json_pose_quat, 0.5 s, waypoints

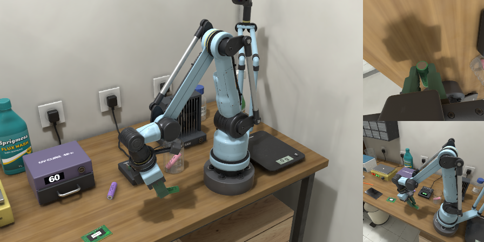R 172 169 65, -23 -32 -92, 57 -81 14, 17. Camera -74 998 738, 19 -86 -47, -98 -21 -1
{"arm": {"position": [0.172, 0.169, 0.065], "rotation": [0.121, 0.938, 0.283, -0.159], "gripper": 0.017}}

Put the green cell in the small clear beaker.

{"arm": {"position": [0.176, 0.113, 0.109], "rotation": [0.186, 0.981, -0.001, -0.061], "gripper": 0.000}}
